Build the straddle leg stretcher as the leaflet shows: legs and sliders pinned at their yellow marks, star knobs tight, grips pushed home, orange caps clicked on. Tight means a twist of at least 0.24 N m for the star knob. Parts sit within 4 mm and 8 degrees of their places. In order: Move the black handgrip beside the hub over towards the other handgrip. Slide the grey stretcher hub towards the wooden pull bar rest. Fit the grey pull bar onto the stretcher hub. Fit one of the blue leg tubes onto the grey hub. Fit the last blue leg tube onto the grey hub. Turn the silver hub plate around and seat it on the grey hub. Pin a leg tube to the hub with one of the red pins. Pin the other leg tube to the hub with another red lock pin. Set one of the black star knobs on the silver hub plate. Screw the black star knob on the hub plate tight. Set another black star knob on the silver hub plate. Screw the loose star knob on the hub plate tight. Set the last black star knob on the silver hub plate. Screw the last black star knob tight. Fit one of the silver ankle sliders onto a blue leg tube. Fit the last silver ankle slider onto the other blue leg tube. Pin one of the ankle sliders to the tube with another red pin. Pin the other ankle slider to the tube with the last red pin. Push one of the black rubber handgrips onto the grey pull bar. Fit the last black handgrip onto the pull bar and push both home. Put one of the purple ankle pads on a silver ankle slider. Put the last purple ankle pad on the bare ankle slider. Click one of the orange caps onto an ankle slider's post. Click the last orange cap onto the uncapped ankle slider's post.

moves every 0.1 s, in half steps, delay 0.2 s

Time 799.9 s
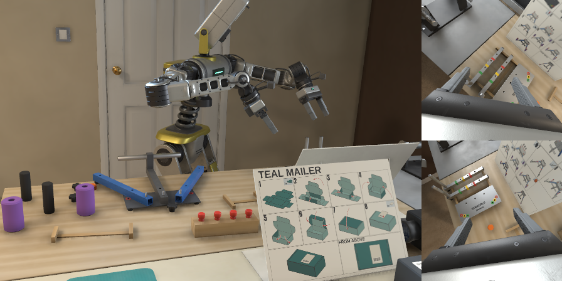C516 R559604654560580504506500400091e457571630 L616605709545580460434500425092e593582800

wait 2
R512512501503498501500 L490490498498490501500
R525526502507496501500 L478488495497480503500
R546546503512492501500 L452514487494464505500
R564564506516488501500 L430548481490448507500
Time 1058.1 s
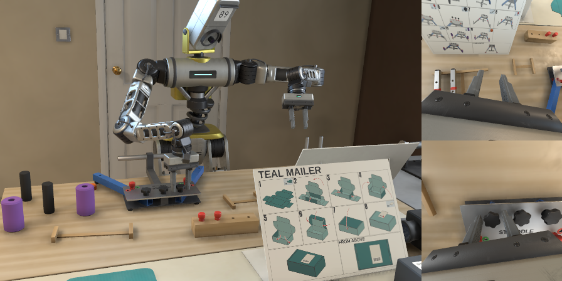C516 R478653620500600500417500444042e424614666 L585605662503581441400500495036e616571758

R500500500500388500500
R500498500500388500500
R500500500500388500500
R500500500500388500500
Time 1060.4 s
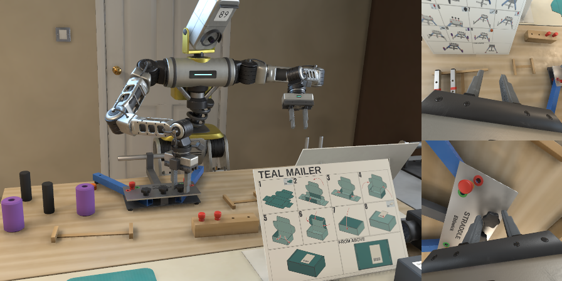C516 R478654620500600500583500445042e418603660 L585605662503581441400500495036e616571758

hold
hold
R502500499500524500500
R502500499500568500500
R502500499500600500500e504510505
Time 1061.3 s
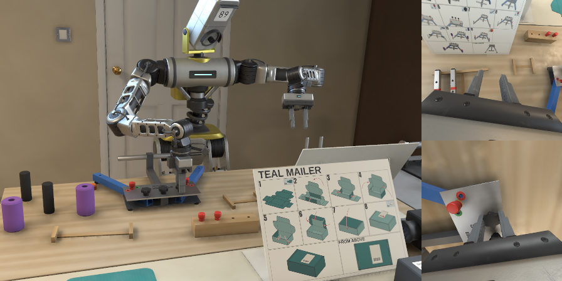C516 R477654620500600500513500401029e419606662 L585605662503581441400501495036e616571758

R502500499500614500500
R502500499500612500500
R502498499500612500500
R502498499500614500500
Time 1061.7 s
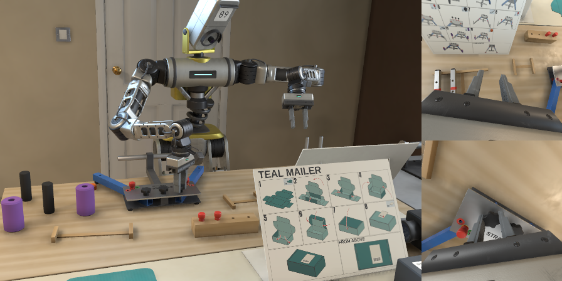C516 R477654620500600500435500424029e422611664 L585605662503581441400501495036e616571758

R502498499500614500500
R502498499500614500500
R501498497500614500500
R501498497500612500500
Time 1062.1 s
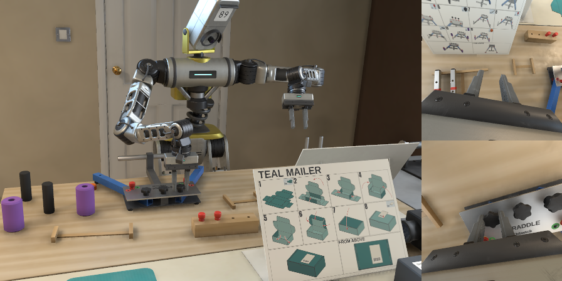C516 R478654620500600500400500497029e426616668 L585605662503581441400501495036e616571758

R501498497500612500500
R501498497500614500500e526518514
R501498497500614500500
R501498497500614500500
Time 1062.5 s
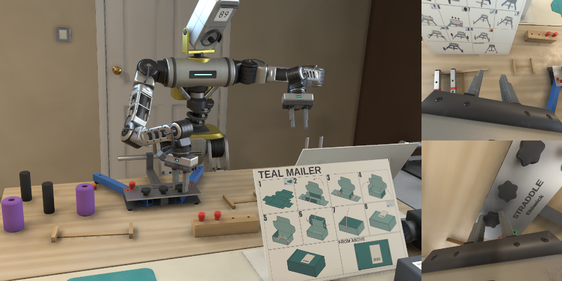C516 R478654620500600500423500564029e430620670 L585605662503581441400501495036e616571758

R499498498500614500500
R500498500500588500500
R500498500500544500500
hold
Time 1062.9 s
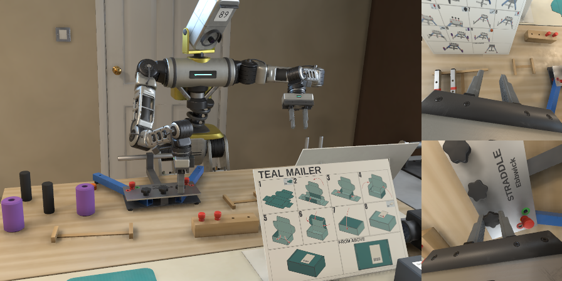C516 R478654620500600500501500600029e438625675 L585605662503581441400500495036e616571758

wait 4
R500496500
hold
hold
R500496500500500500513
hold
hold
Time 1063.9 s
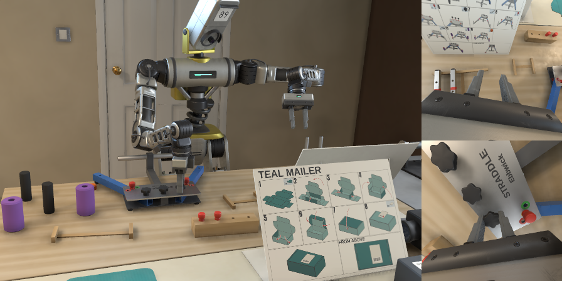C516 R478654620500600500506500600029e439625675 L585605662503581441400500495036e616571758

hold
R500502500500474500500
R500502500500430500500e473488484
R500500500500400500500
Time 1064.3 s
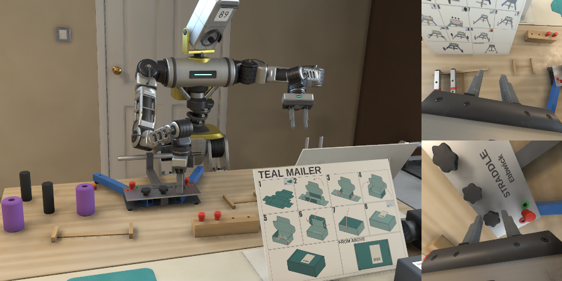C516 R478653620500600500504500600042e438624675 L585605662503581441400500495036e616571758

R499500498500390500500
R500500500500388500500
R500500500500388500500
R500500500500388500500
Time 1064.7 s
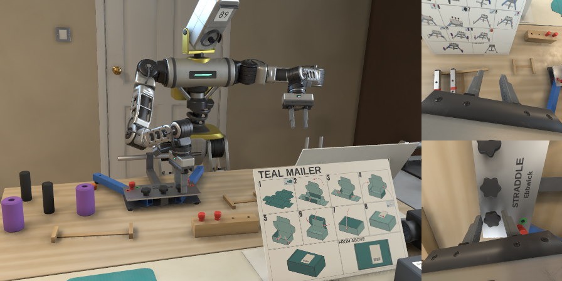C516 R478653620500600500444500583042e433621672 L585605662503581441400500495036e616571758

R500500500500388500500
R500500500500388500500
R500500500500388500500
R500500500500388500500
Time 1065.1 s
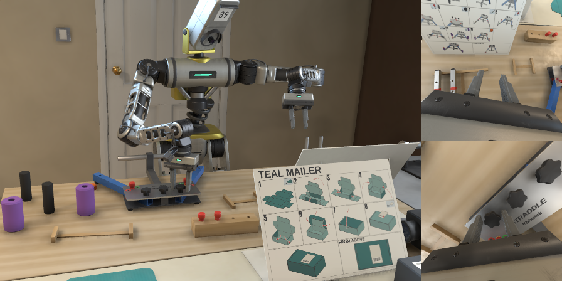C516 R478654620500600500401500514042e427617668 L585605662503581441400500495036e616571758

R500500500500388500500
R500500500500390500500
R499500498500390500500
R500500500500388500500
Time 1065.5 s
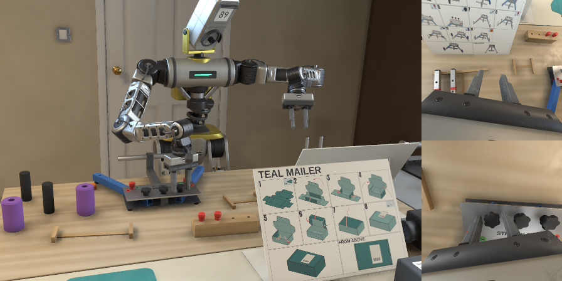C516 R478654620500600499431500428042e422611664 L585605662503581441400500495036e616571758

R500500500501388502500
R500500500500388500500
R500500500500388500500
R500498500500388500500
